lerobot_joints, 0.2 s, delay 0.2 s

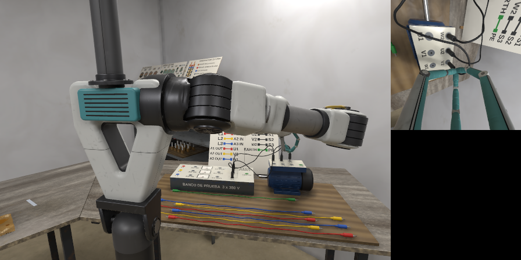R joints 64 60 -71 98 43 -73 69, 718 -465 1110, 54 -27 -80, 72 -35 60, 0, tips 0 -4 198, 5 2 201, -5 3 200. Torso joints 523. Base. Camera -462 -307 1461, 94 26 -21, 26 -97 -3
{"j1.pos": 64.4, "j2.pos": 60.2, "j3.pos": -71.3, "j4.pos": 98.1, "j5.pos": 42.6, "j6.pos": -72.6, "j7.pos": 68.5, "grip.pos": 0, "thumb_x.pos": 0.0, "thumb_y.pos": -3.9, "thumb_z.pos": 198.0, "index_x.pos": 4.7, "index_y.pos": 2.2, "index_z.pos": 200.6, "middle_x.pos": -5.1, "middle_y.pos": 2.6, "middle_z.pos": 200.2, "t1.pos": 523.0, "forward.pos": 0.0, "left.pos": 0.0, "turn_left.pos": 0.0}

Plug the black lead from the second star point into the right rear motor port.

{"j1.pos": 62.8, "j2.pos": 60.2, "j3.pos": -71.7, "j4.pos": 97.7, "j5.pos": 41.6, "j6.pos": -71.1, "j7.pos": 69.2, "grip.pos": 19, "thumb_x.pos": 0.0, "thumb_y.pos": 14.4, "thumb_z.pos": 189.7, "index_x.pos": -25.4, "index_y.pos": -14.7, "index_z.pos": 183.5, "middle_x.pos": 24.0, "middle_y.pos": -13.3, "middle_z.pos": 184.1, "t1.pos": 522.9, "forward.pos": 0.0, "left.pos": 0.1, "turn_left.pos": 0.0}
